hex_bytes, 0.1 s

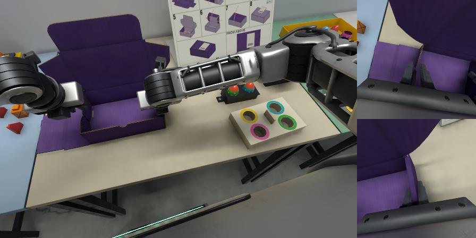R -64 452 356, -13 85 51, 97 0 24, 9. L -282 394 292, -9 90 42, 97 -1 24, 19. Base. Head -17 57. Camera 477, 0 84 54, 100 0 0

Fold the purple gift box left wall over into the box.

800800800800800800FFB80472B7C075E76F7F7EEA800800800800800
